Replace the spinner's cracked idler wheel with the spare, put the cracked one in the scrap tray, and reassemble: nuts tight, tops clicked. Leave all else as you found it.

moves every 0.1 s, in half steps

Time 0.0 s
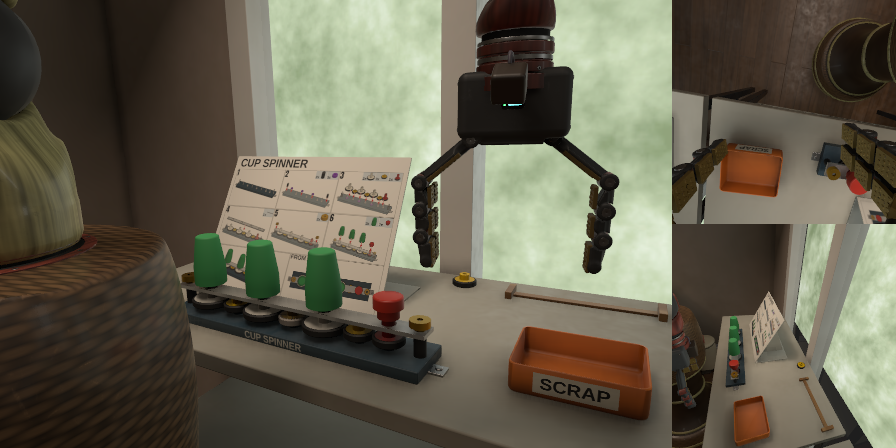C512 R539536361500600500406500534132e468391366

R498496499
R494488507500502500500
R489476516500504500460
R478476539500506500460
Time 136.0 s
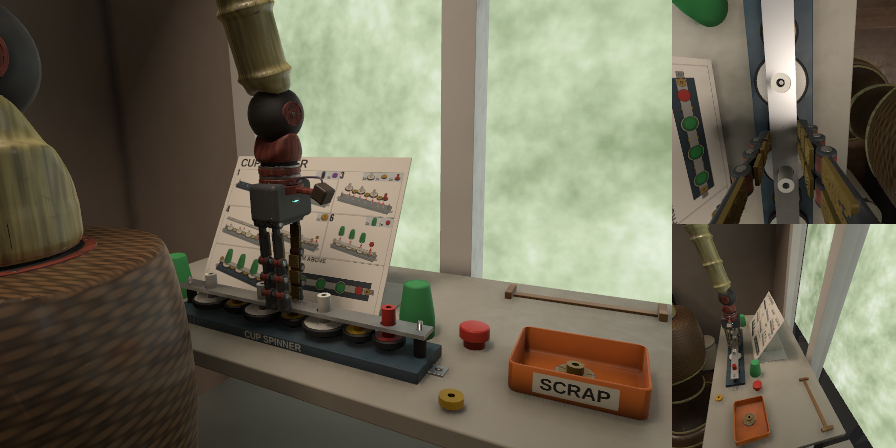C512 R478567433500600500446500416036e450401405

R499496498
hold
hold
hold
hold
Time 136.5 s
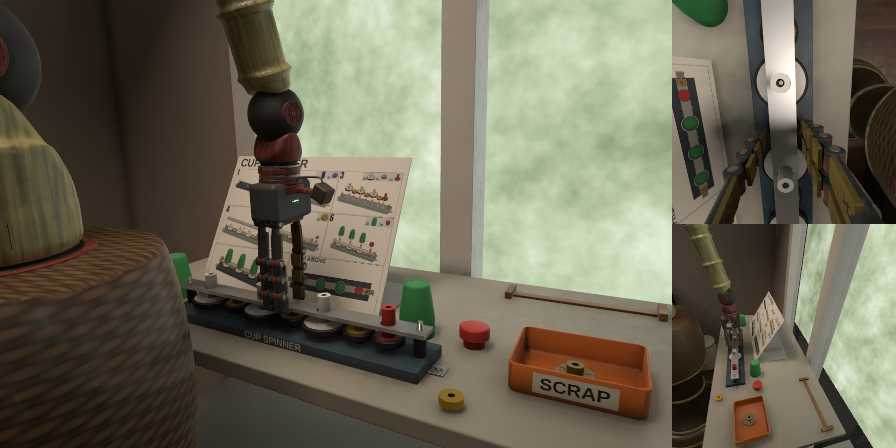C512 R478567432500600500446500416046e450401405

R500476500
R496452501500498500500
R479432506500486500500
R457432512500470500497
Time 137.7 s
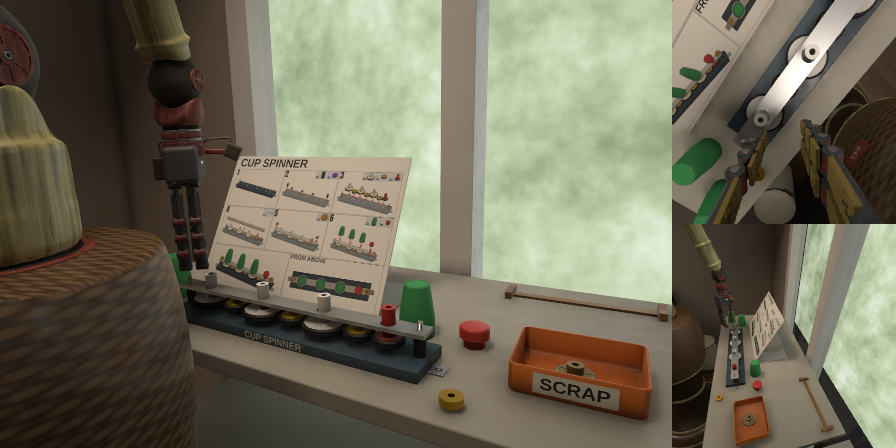C512 R436553447501600500517499401043e422391403

R396500536501450502500
R398502534501450502500
R400514533501450504500
R412532528501450504500
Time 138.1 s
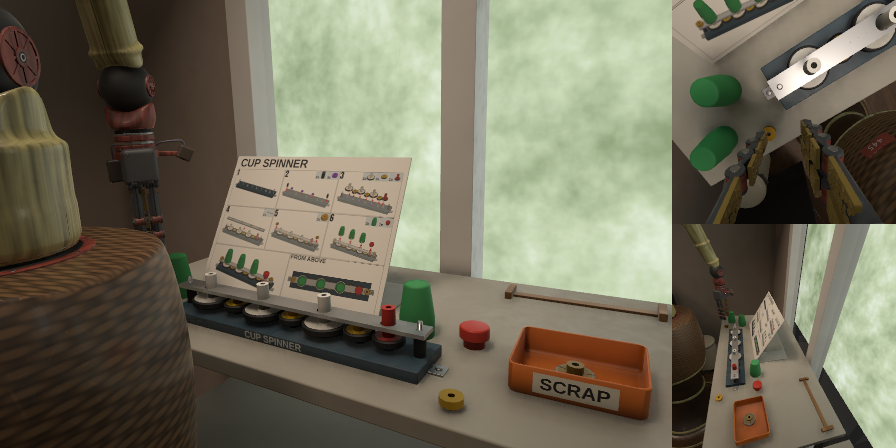C512 R415554455502600500552499414043e413392408

R445564517501450504500
R475586505501452504500
R494582498501462502500
R501558498502474501500
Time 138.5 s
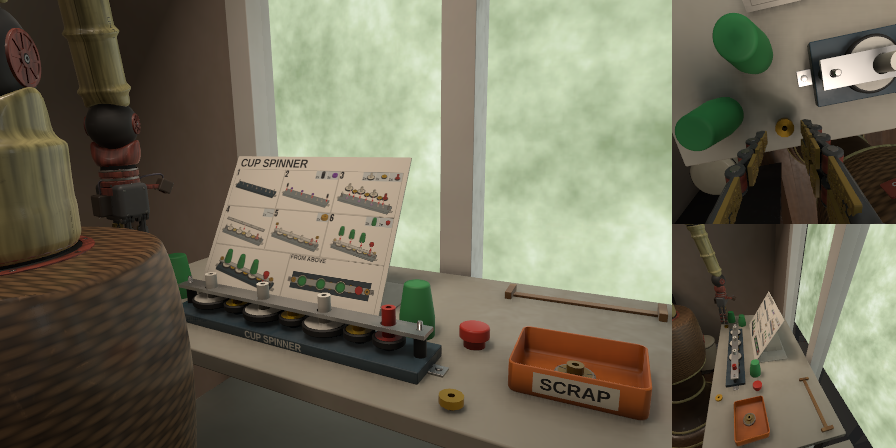C512 R407570458501600499577499436043e409403423

R501528496502486501500
hold
R501498496
hold
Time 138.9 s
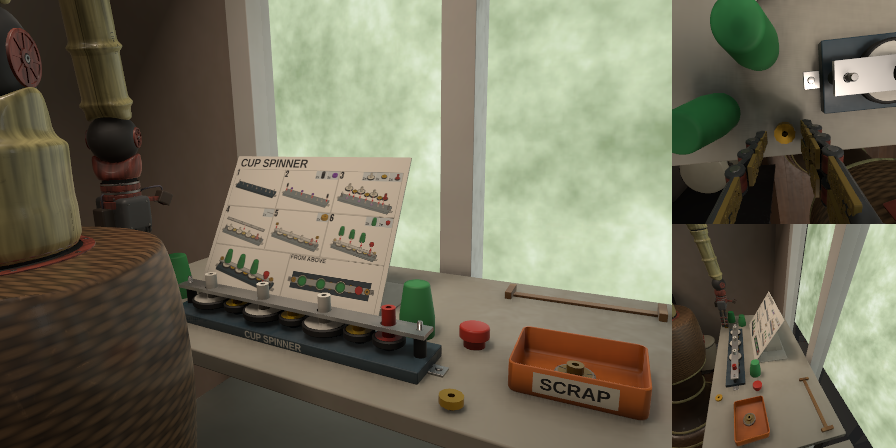C512 R407574458500600500581500441043e409406425

hold
hold
R501506498
R501514498
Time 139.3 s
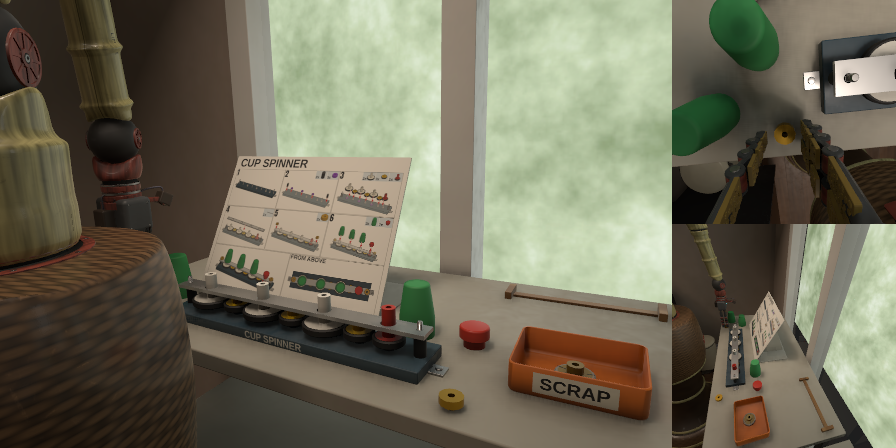C512 R407575458500600500581500441043e409406426

R502516499
R502510499500500500478
R501504496
R501500496
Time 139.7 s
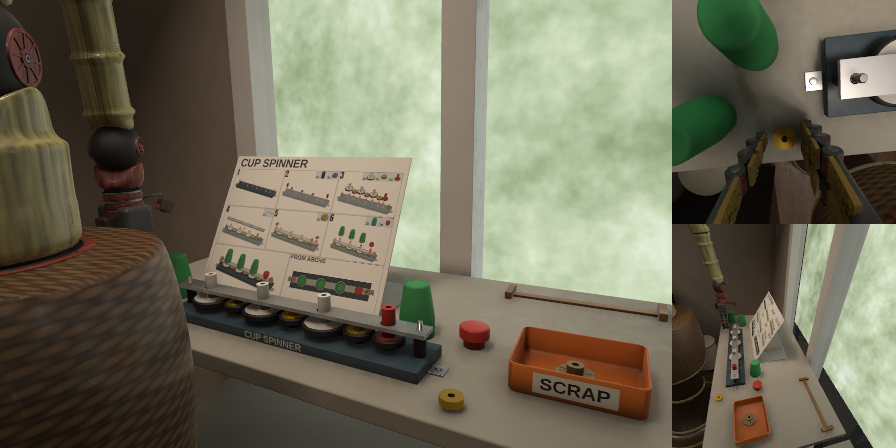C512 R407578458500600500581500441043e409409428

hold
hold
hold
hold
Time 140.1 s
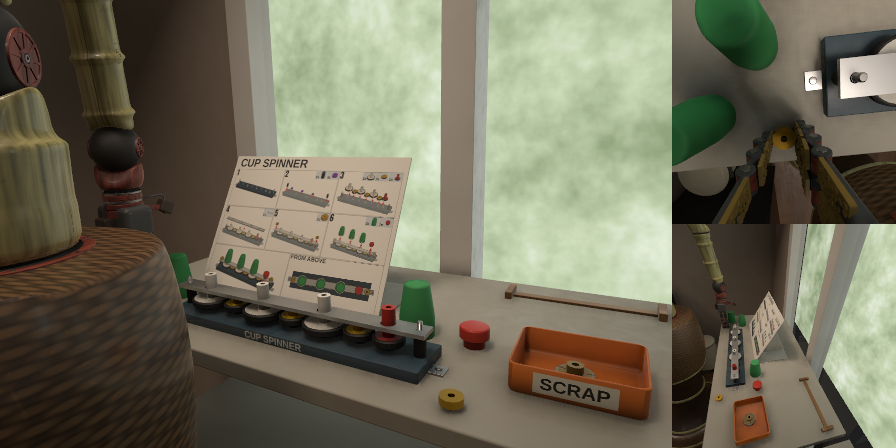C512 R407578458500600500581500441027e409409429

hold
hold
R501498498502500501492
R501494498
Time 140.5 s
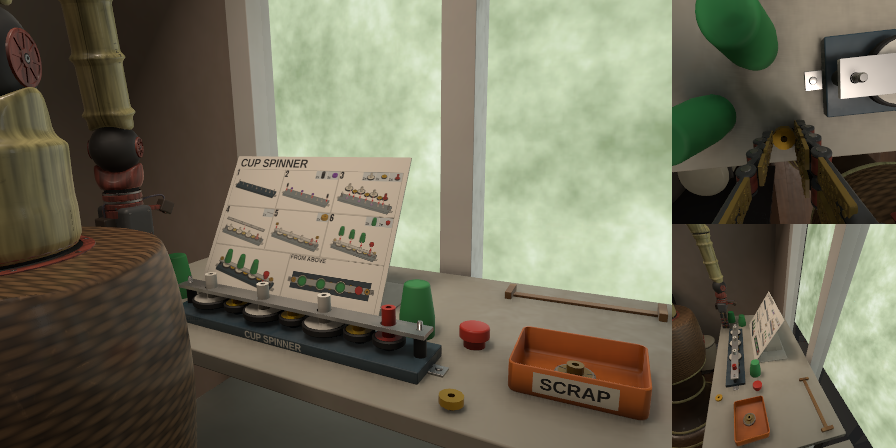C512 R407578458500600500581500441027e409409428

R501476498
R501452498
R501422498
R507404498
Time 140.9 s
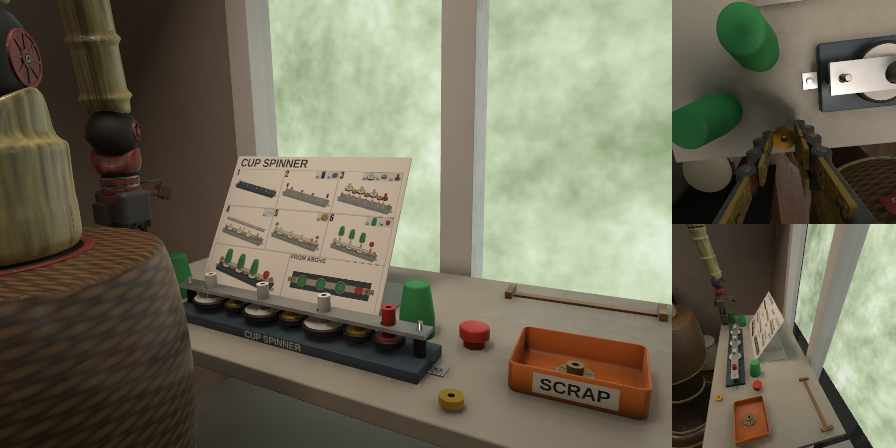C512 R407569458500600501581500441027e409402421

R529408507498500501500
R559428513
R586460519
R596488520
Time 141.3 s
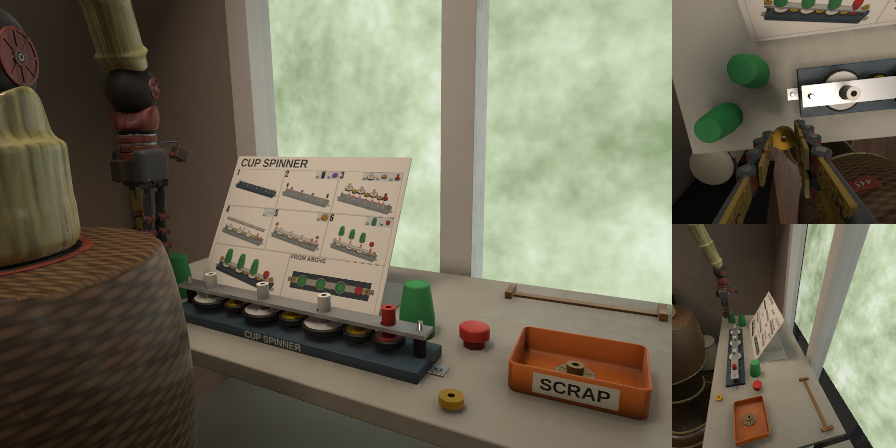C512 R418554460499600500581501441027e416393411

R581514514
R556528508
R527528500
R509520498
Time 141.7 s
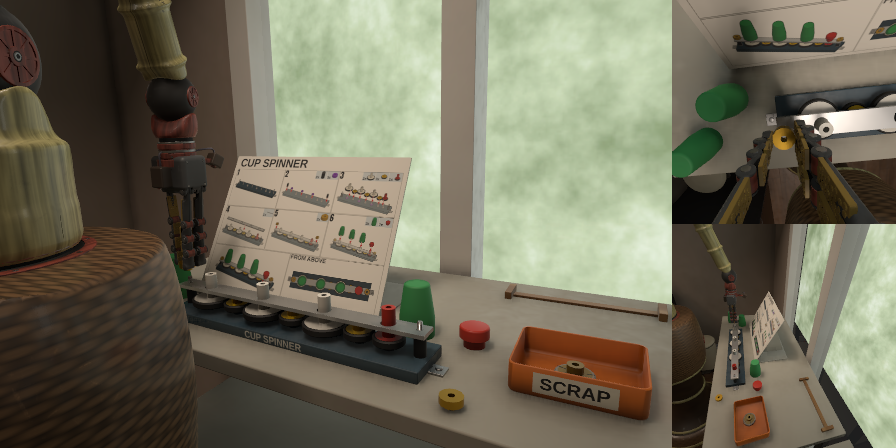C512 R430558463499600499581500441027e422397416

hold
R501502496
hold
hold
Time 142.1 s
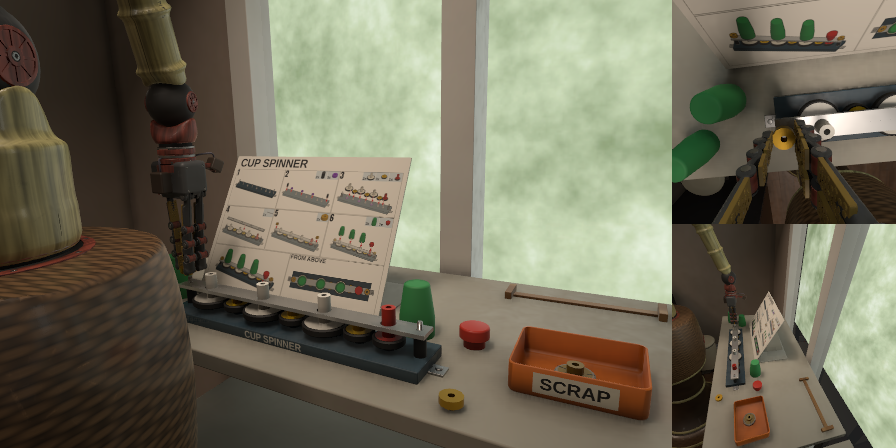C512 R430560463500600500581500441027e422398417

hold
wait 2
R503496497
hold
hold
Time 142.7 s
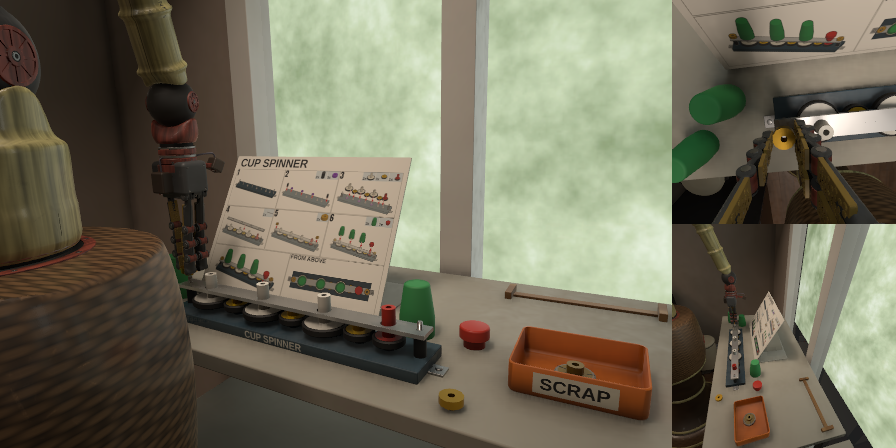C512 R431560463500600500581500441027e422398417

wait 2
R501498498
R501502498
R501504498
R501506496
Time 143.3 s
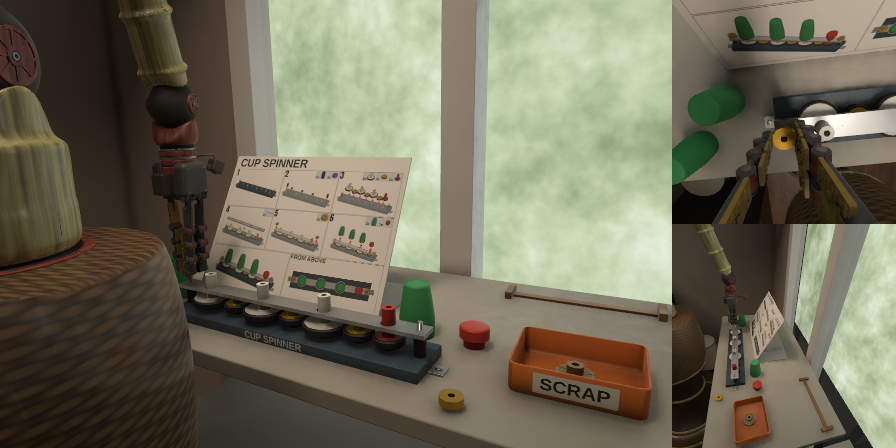C512 R431561463500600500581500441027e422398418

R501506496
R501508498
R501506498
R501506498
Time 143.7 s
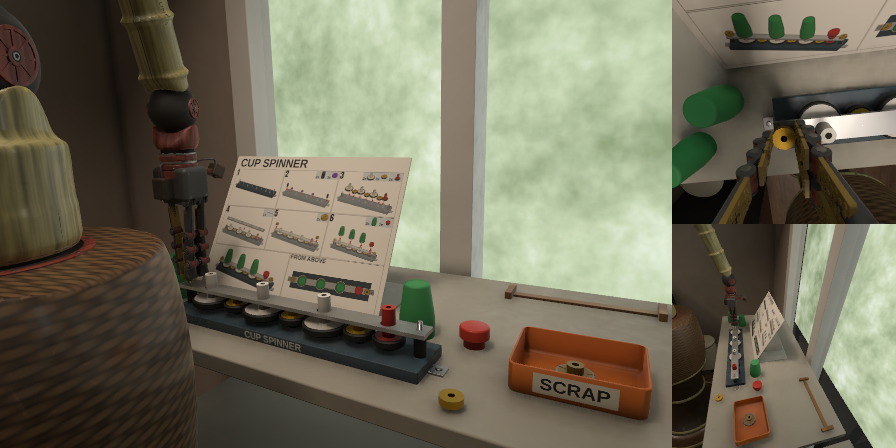C512 R431563463500600500581500441027e423399419

R501496498
hold
hold
hold
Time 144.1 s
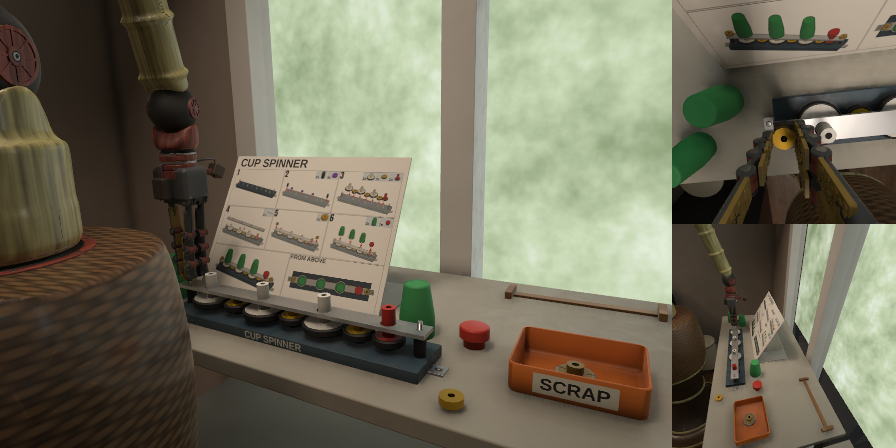C512 R431563463500600500581500441027e422399419

hold
hold
R501496498502550501500
R501496498502600501500
R501496498500618500500
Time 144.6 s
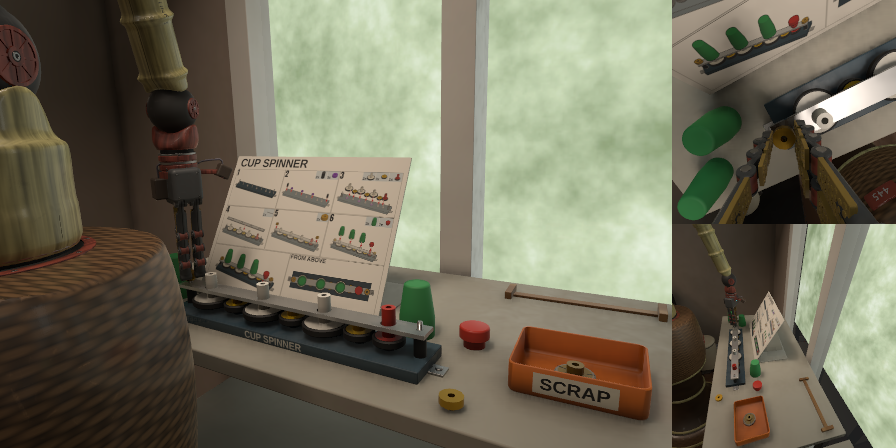C512 R431563463500600500545500411027e422399419

R501496498500618500500
R501496498500618500500
R501496498500620500500
R501496498500620500500
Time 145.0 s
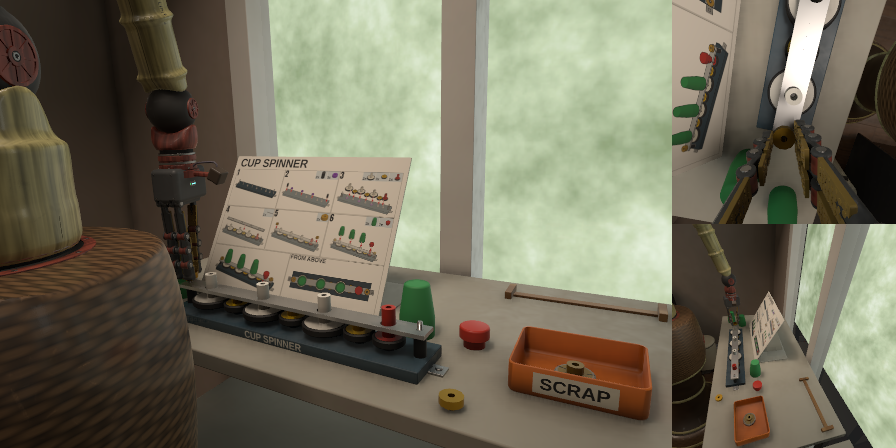C512 R431563462500600500459500409027e422399419

R501496498500620500500
R501496498500620500500
R501496498500618500500
R501498498500618500500
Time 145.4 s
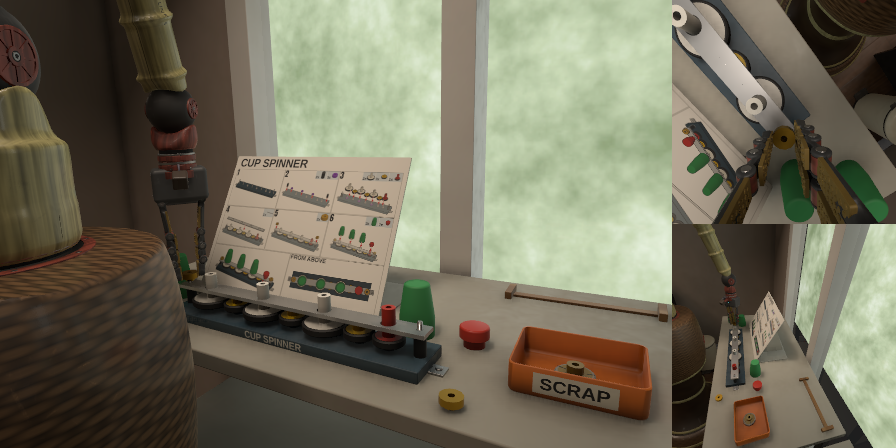C512 R431563462500600500403500474027e422399419

R501498498500620500500
R501498498502620501500
R501498498502620501500
R501498498500620500500
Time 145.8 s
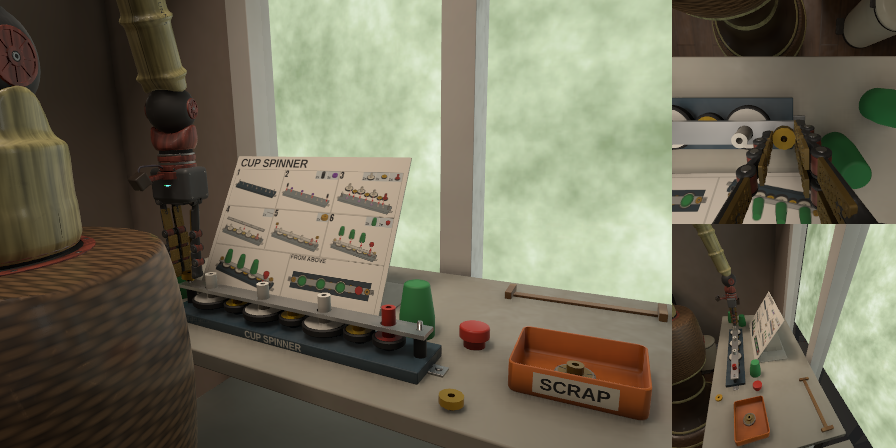C512 R431563462500600500420500560027e422399419

R502498499500618500500
R502498499500618500500
R502498499500620500500
R502498499500620500500
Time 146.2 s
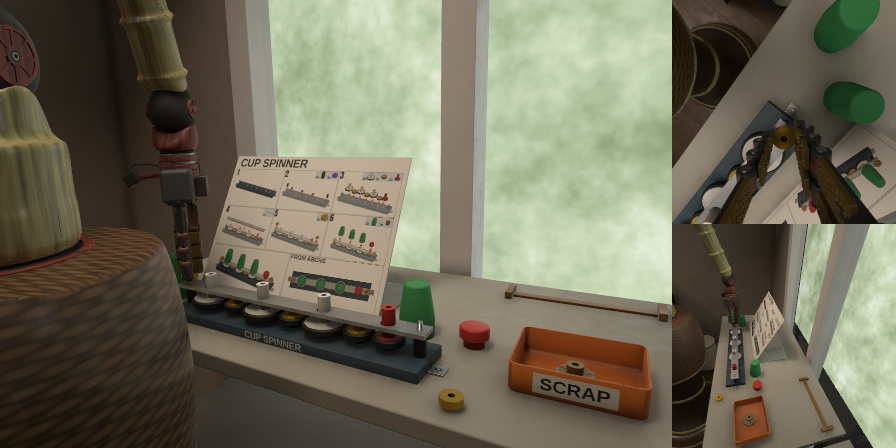C512 R431563463500600499496501600027e422399420

R501498498500620500500
R501498498500620500500
R501498498500620500500
R501498496500618500500
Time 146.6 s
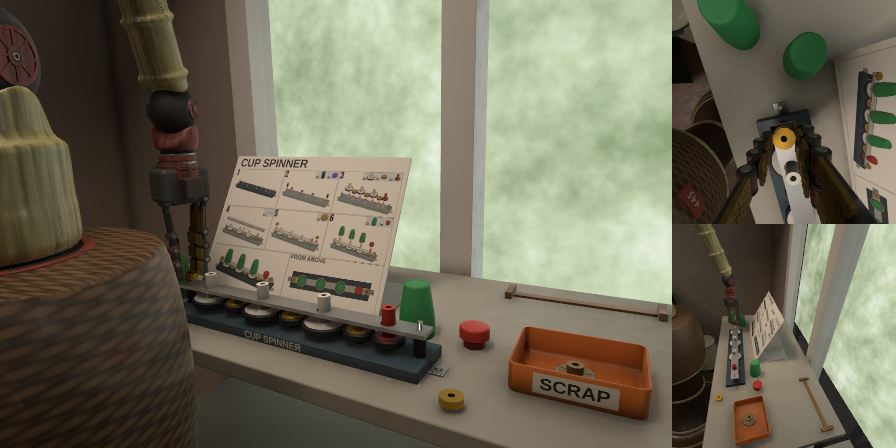C512 R431563463500600500575500566027e423399420

R501498496500610500510
R501498496500570500509
R501498496500526500500
hold
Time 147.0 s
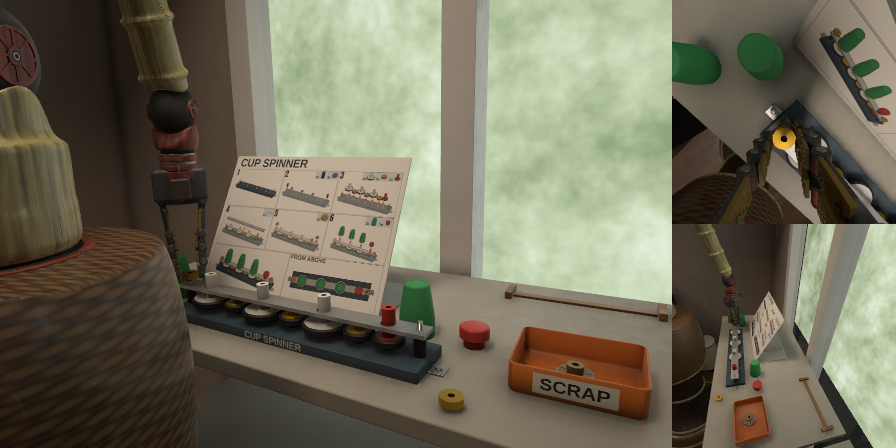C512 R431563463500600500596500529028e423399420

hold
hold
R501496498500492500500
R501496498500450500500
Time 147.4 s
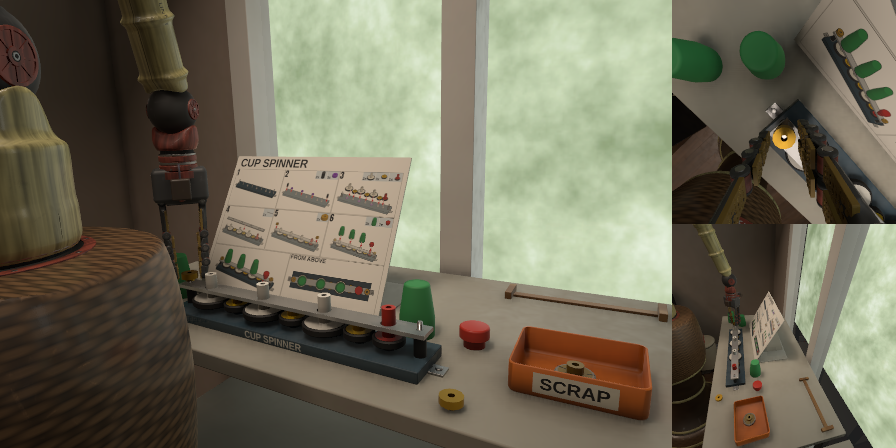C512 R431563462500600500594500535036e423399420

R501496498500406500500
R501498498500384500500
R501498498502380501500
R502498499502382501500
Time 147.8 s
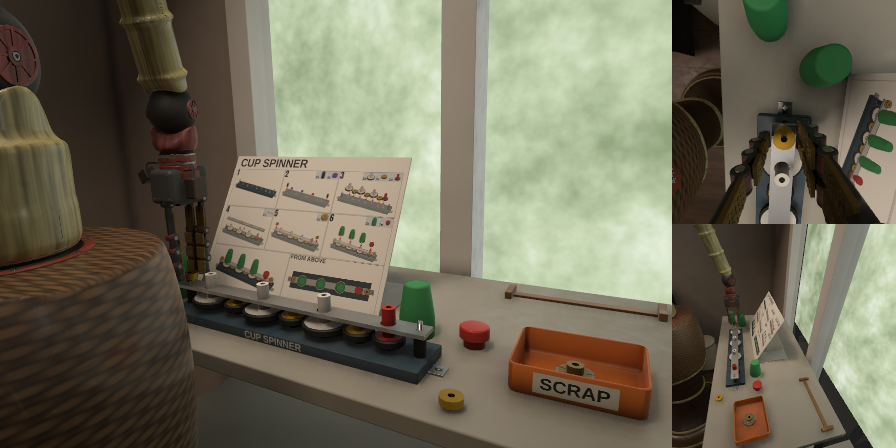C512 R430563463500600500535500594036e422399420

R502496499500382500500
R501496498500380500500
R501496498500380500500
R501498496500382500500
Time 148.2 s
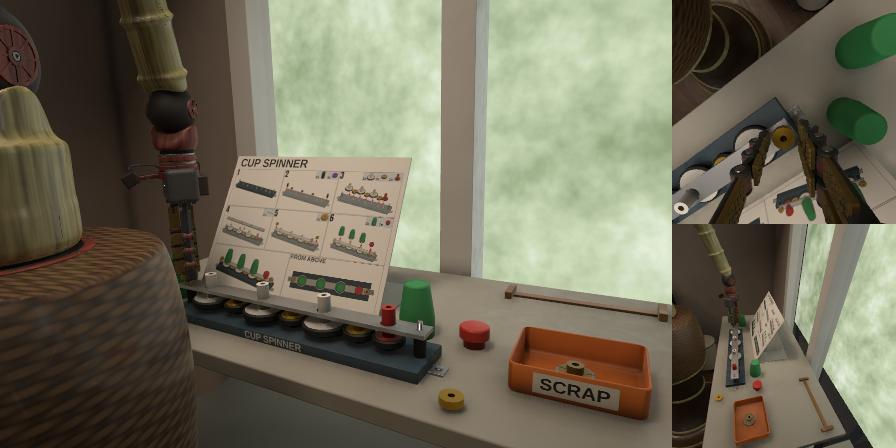C512 R431563463500600500449500586036e422399420

R501498496500382500500
R501498496500380500500
R501496498500380500500
R501496498500382500500
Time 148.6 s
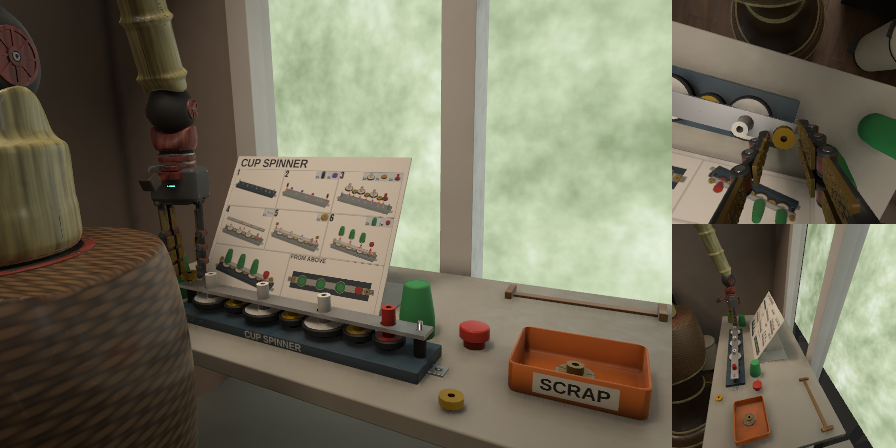C512 R431563462500600500401500514036e422399420

R502498499500382500500
R502498499500380500500
R501496498500380500500
R501496498502382501500
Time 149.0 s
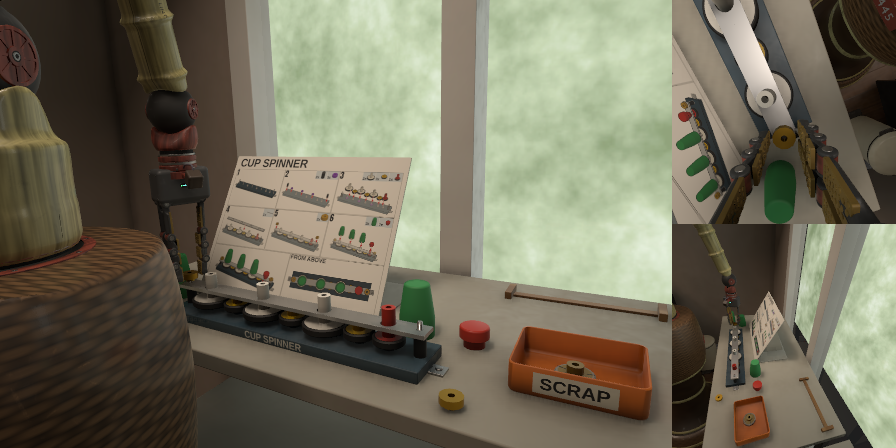C512 R431563463500600500427500432036e422399420

R501498498502382501500
R501498496500380500500
R501496498500380500500
R501496498500380500500
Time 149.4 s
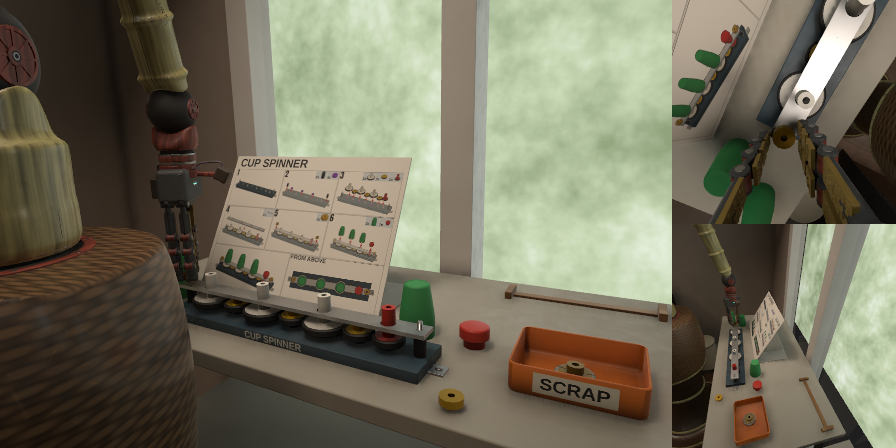C512 R431563463500600500507500400036e423399420

R501496498500380500500
R501498496502382501500
R502498499502390501488
R503498497500430500500
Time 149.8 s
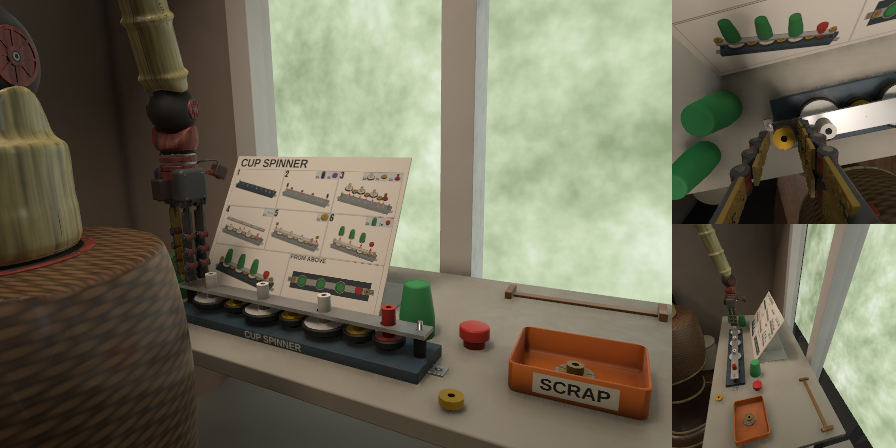C512 R431563463500600500578500437036e423399420

R501496498500474500500
hold
hold
hold
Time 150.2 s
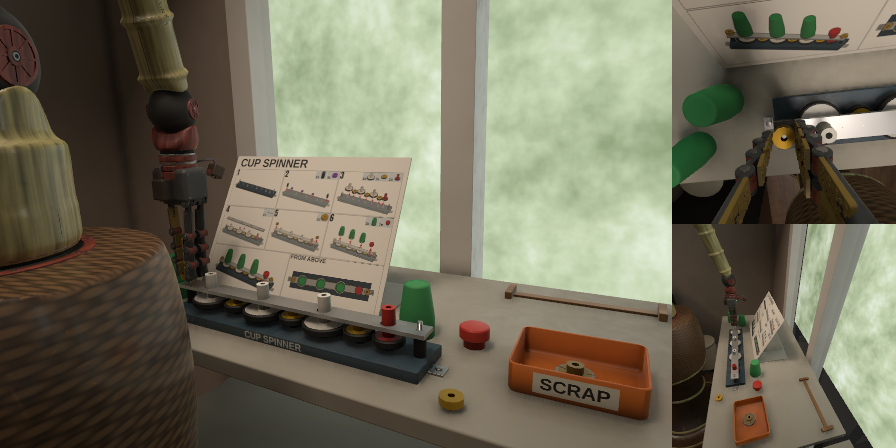C512 R431563462500600500581500441028e423399420

hold
hold
R502498499500500500496
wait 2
R502498499501550498500
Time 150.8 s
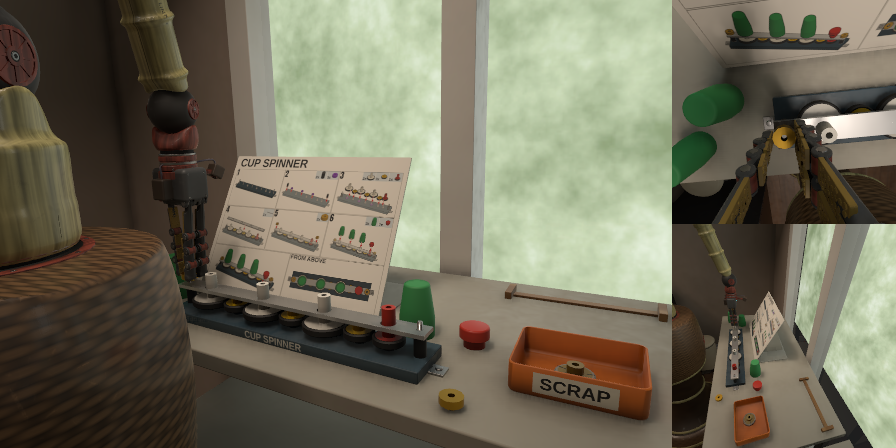C512 R430563462499600500581500441027e423399420

R502498499501600498500
R502498499500618500500
R502498499500620500500
R502498499500622500500
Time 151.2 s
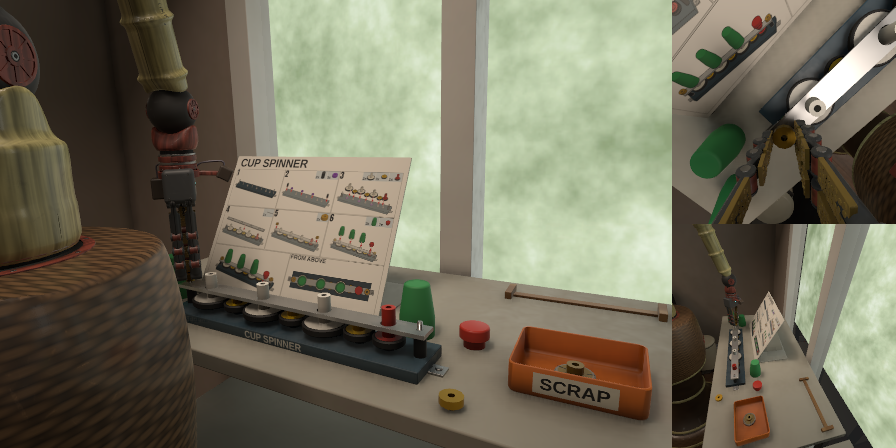C512 R430563463500600500514500401027e423399420

R503498497500622500500
R503498497500620500500
R501498496500620500500
R501498496500620500500
